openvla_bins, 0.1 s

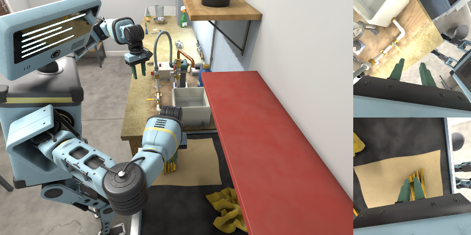R -17 175 822, 0 87 49, -100 3 -6, 11. L -191 -220 1044, 0 74 67, -76 43 -48, 41. Base. Camera 746, 0 -74 -67

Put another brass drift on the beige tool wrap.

126 125 139 128 128 128 1 128 128 128 128 128 128 94 128 128 128
